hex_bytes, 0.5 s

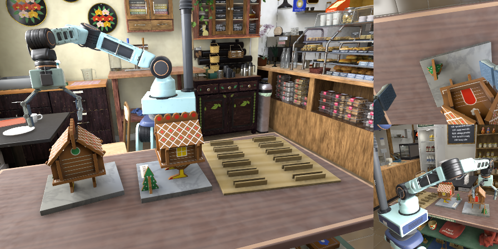R -458 243 802, 7 98 -17, 92 0 38, 138. Base. Camera 427, -1 31 95, 100 4 0

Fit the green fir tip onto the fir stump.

88D81979380B7F080100A800800800
